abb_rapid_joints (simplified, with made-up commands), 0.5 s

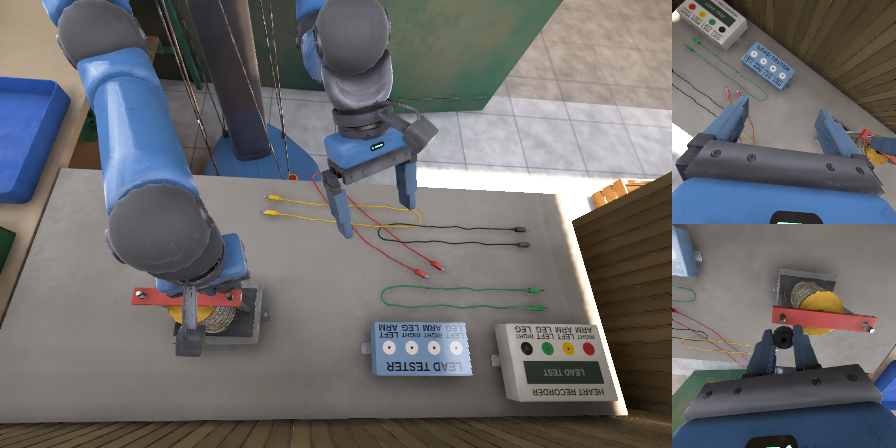R joints -11 57 51 0 -108 -168, 704 -95 291, 0 0 -100, -1 -100 0, 27. L joints -12 35 101 -13 -102 -164, 684 140 369, 58 10 -81, 18 -98 1, 94. Torso joints 777. Camera 835 -9 780, -33 20 -92, 29 95 10
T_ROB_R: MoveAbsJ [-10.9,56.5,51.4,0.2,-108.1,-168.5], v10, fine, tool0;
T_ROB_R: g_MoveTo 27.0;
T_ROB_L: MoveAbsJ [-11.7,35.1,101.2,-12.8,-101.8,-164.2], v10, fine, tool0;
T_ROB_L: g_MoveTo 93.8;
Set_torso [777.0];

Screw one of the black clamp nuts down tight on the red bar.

T_ROB_R: MoveAbsJ [-10.6,59.7,41.5,0.2,-101.2,-168.8], v80, fine, tool0;
T_ROB_R: g_MoveTo 0.0;
T_ROB_L: MoveAbsJ [-11.7,35.1,101.1,-12.8,-101.8,-164.2], v10, fine, tool0;
